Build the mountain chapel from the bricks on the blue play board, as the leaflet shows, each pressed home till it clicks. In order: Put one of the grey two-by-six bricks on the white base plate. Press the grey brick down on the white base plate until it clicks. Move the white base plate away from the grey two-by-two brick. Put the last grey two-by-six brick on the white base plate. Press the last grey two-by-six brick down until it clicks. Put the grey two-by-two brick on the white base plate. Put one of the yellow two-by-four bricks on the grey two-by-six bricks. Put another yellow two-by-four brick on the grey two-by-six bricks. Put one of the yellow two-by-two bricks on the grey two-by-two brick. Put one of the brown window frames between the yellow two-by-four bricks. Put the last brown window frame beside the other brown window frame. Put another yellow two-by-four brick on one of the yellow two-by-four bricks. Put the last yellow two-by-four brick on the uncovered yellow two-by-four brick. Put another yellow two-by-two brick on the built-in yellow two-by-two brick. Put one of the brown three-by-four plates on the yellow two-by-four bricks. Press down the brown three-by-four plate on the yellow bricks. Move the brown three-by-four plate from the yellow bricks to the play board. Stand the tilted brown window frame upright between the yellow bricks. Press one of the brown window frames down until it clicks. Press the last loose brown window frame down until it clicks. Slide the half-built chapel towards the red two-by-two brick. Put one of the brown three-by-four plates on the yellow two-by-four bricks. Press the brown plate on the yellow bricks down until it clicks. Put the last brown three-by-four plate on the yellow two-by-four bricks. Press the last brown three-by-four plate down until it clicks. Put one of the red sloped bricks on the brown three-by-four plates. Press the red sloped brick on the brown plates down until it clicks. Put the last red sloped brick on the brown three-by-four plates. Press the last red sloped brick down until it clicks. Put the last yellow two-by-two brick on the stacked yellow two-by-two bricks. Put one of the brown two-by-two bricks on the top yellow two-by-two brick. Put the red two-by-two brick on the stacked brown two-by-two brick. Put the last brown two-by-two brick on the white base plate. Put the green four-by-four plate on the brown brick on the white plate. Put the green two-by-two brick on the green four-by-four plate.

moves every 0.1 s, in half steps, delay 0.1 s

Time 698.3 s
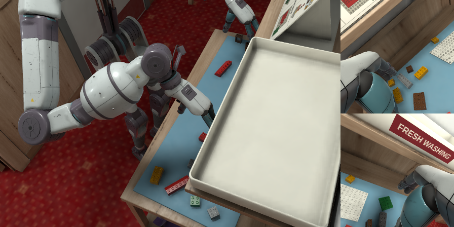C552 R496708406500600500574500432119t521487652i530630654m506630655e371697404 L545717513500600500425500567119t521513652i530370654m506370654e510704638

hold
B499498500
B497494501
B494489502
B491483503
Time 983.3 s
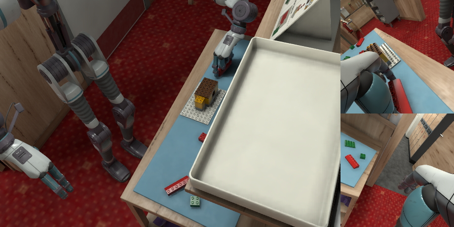C552 R382708363500600500578500438119t521486652i530630654m506630655e248659400 L529758514500600500563500578059t522496654i521387655m509447585e491667619

L481428475499496498500m500500496
L469428457499494498500
L459438439499492498500e511486495
L452452427500490500500t501465497m500498498e515500483
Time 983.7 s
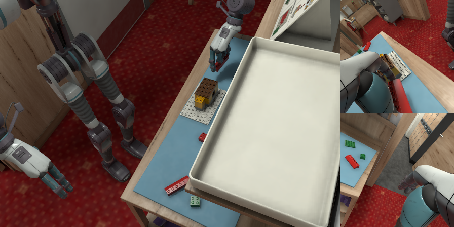C552 R381708363500600500578500438119t521486652i530630654m506630655e248659400 L523742505502600500559499581059t522496653i522387655m509447580e492661621

L447464420498490501500e512514473
L445476417499492503500
L445486417499492503500
L448500424501492502500
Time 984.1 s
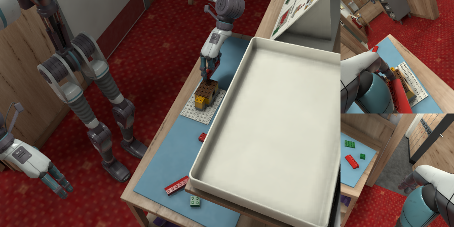C552 R381708363500600500578500438119t521486652i530630654m506630655e248659400 L512736490501600500554499584060t522496653i522387655m509444579e495664616

L459504435501492502500
L470512454499492503500
L480518474498494501500
L492512491
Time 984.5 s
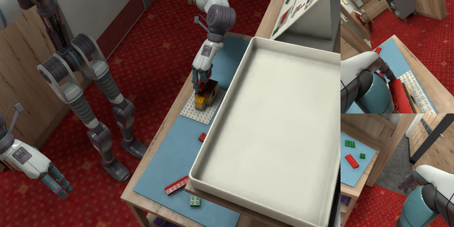C552 R381708363500600500578500438119t521486652i530630654m506630655e248659400 L504738478500600501548499587060t522496653i522387655m509444579e496672607

hold
hold
hold
L503504501
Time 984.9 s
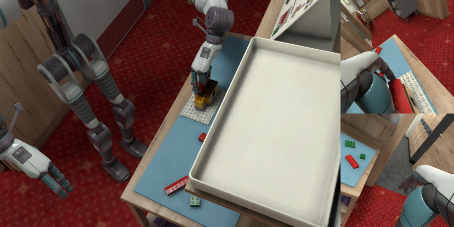C552 R381708363500600500578500438119t521486652i530630654m506630655e248659400 L504739477500600500548500588060t522496653i522387655m509444579e496673606

L503508503
L502510504498500501500
L502510504
L503508503
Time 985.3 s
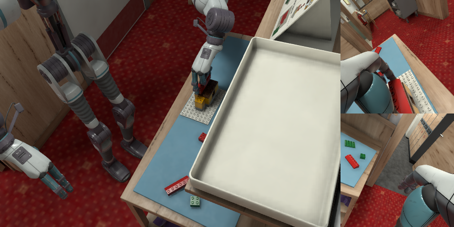C552 R381708363500600500578500438119t521486652i530630654m506630655e248659400 L504741477500600499548501588060t522496653i522387655m509444579e495674607

L502506499
L499506498
L500508500
L500508500
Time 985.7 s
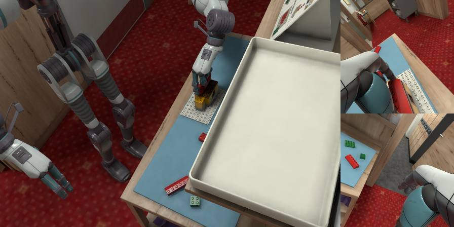C552 R381708363500600500578500438119t521486652i530630654m506630655e248659400 L504742478500600499548501588060t522496653i522387655m509444579e495674607

L500510500
hold
hold
L501504502t501473499i502526500
L501498502t500491501i500509501
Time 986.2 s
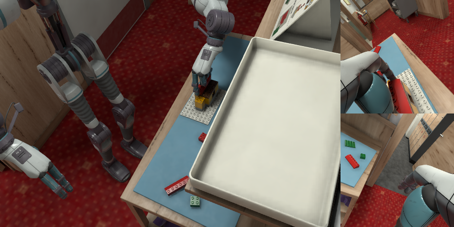C552 R381708363500600500578500438119t521486652i530630654m506630655e248659400 L504743477500600499548501588060t522496653i522387655m509444579e495674607

L500496500t500501500i500500501
L500494500i500499500
L500490500t500501500
L500486500
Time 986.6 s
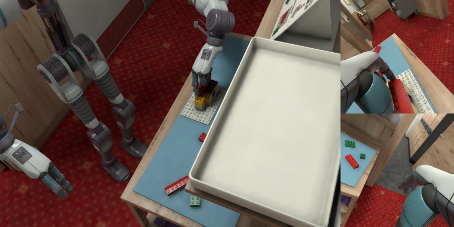C552 R382708363500600500578500438119t521486652i530630654m506630655e248659400 L504742478500600499548501588063t521498653i521385655m509444579e495674607

L500478500t500502500i500498500
L500470500t500508500i500494500m500501504
L498470496499500503500t500507500i500493500m500501508
L493476490497500503500i500497500m500502509
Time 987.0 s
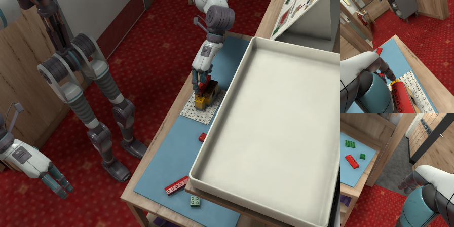C552 R381708363500600500578500438119t521486652i530630654m506630655e248659400 L504737478500600499548501588068t521502653i521381655m509445580e496672608

L483484475492500506500m500500508e503502492
L473488462486500508500m500500506
L468490455483500511500
L471494456483500511500
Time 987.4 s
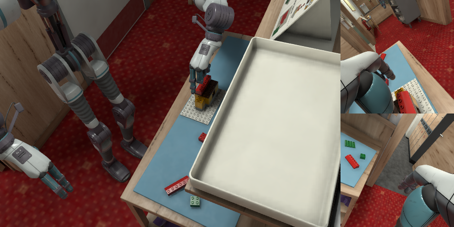C552 R381708363500600500578500438119t521486652i530630654m506630655e248659400 L500733471495600492548510587073t521506653i521379655m509446591e496674605

L477500466486500508500m500500501
L484506478491500504500
L493514490494500502500
L497524497
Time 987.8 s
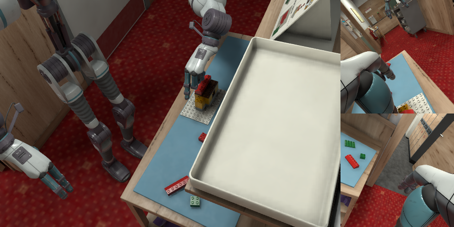C552 R381708363500600500578500438119t521486652i530630654m506630655e248659400 L495733464490598483547519586073t521506653i521379655m509446592e494679603

L498524501
L500520500
L500524500
L501530502t501499500
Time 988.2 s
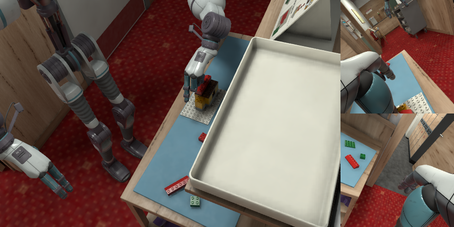C552 R381708363500600500578500438119t521486652i530630654m506630655e248659400 L495736464490598483547519586074t521506653i521379655m509446593e494679603

L503534501
L503536501t502498500
L503540503
L502546504
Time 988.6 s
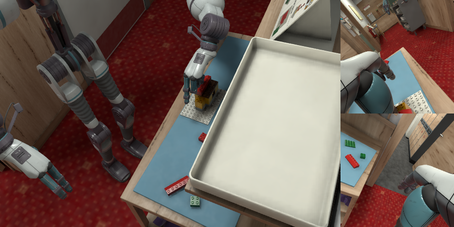C552 R381709363500600500578500438119t521486652i530630654m506630655e248659400 L495737464493599486547516587074t521506653i521379655m509446593e494680602

hold
L503542503t502499501
L505528502
L503512503t503499501
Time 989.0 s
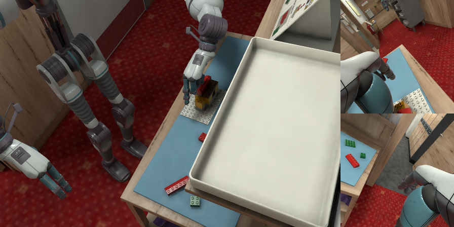C552 R380709363500600500578500438119t521486652i530630654m506630655e248659400 L495738464495599489547512588072t520505653i521379655m509446593e495679601

L503496501
L503484501t503501500
L500480500
L497482499t500501500
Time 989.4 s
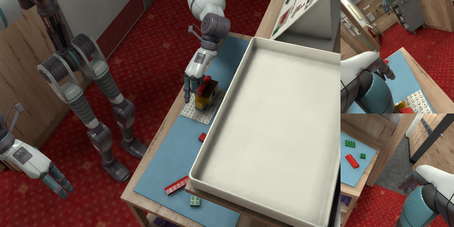C552 R382708363500600500578500438119t521486652i530630654m506630655e248659400 L496736464492599486547517587071t523504654i521379655m509446593e494679602

L496492500t498501500
hold
hold
hold
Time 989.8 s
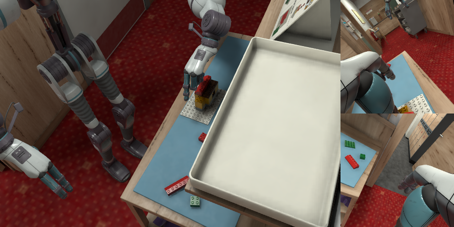C552 R381708363500600500578500438119t521486652i530630654m506630655e248659400 L495733464490598483547520586073t522506654i521379655m509446593e494679603

L497498488503484503500t500501500i500499500
L491496473506468504500
L486496462506464504500t500501500
L484502457506464504500
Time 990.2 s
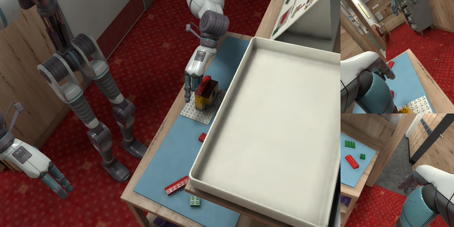C552 R382708363500600500578500438119t521486652i530630654m506630655e248659400 L495733461490598484537519591074t521506653i521377655m509446593e494679603

L483506455506462504500
L484510452505460502500
L482510453505462502500
L482510451505462502500
